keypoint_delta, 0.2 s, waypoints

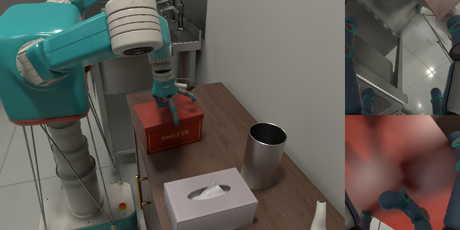R -16 503 759, 10 99 3, -92 10 -37, 66, tips 0 -97 106, 72 0 121, 0 -17 79, -76 0 120. L -152 366 1169, 0 100 0, 26 0 -96, 126, tips 0 73 123, 73 0 123, 0 -73 123, -73 0 123. Camera 613, 0 56 83, 100 0 0

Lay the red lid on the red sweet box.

R501505500495501499504500502t500500500i483500504m500500500r515500505 L500500501
